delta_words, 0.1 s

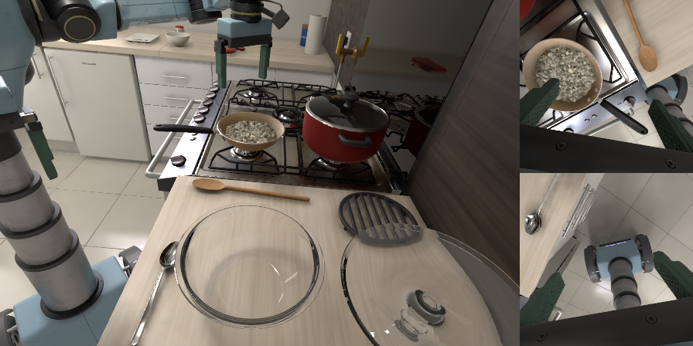R -311 245 273, 0 100 0, -74 0 -67, 110. L -22 217 662, 0 100 0, -74 0 -67, 110. Camera 1383, 4 59 80, 100 -7 0

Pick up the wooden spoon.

R down 16 L down 16
